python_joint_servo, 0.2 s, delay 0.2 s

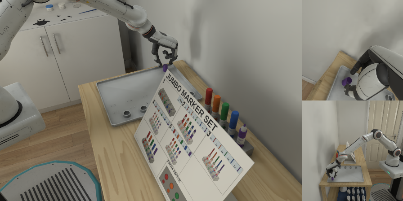R joints 2 45 81 -40 26 41, 826 -54 57, -1 -1 -100, 93 -38 0, 20, tips 21 38 176, 21 96 178, 9 62 105, -14 57 94, -31 55 84. Torso joints 496. Base. Camera 130 -900 715, 44 63 -64, 79 -61 -6
arm.servo_j([0.036, 0.788, 1.407, -0.700, 0.457, 0.715])
arm.gripper.move(0.020)
arm.move_thumb(0.021, 0.038, 0.176)
arm.move_index(0.021, 0.096, 0.178)
arm.move_middle(0.009, 0.062, 0.105)
arm.move_ring(-0.014, 0.057, 0.094)
arm.move_little(-0.031, 0.055, 0.084)
torso.move(0.496)
base.move(0.000, 0.000, 0.000)

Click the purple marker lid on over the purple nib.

arm.servo_j([0.036, 0.815, 1.416, -0.746, 0.418, 0.787])
arm.move_thumb(0.021, 0.037, 0.176)
arm.move_index(0.021, 0.095, 0.178)
arm.move_ring(-0.014, 0.057, 0.093)
arm.move_little(-0.030, 0.055, 0.084)
